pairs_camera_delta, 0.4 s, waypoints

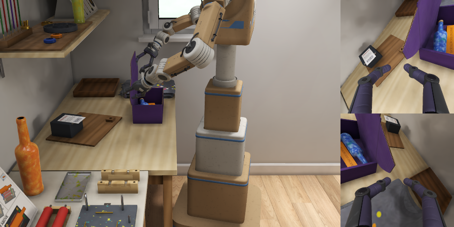R -185 -288 2250, -59 78 -20, -79 -51 33, 28, tips 0 -23 146, 0 22 147. L -195 -82 1777, -59 38 71, 79 11 60, 28, tips 0 23 146, 0 -22 147. Base. Camera 833, -1 -92 -40

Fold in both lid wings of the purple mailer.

R: position x=-7 y=+0 z=+0 rotation rx=+0.2 ry=+0.3 rz=+0.0 grip=-1 thumb thumb_x=+0 thumb_y=+0 thumb_z=+0 index index_x=+0 index_y=+0 index_z=+0 | L: position x=+0 y=+0 z=+0 rotation rx=+0.0 ry=-0.4 rz=-0.2 index index_x=+0 index_y=+0 index_z=+0 | base forward=+0 left=+0 turn_left=+0.1
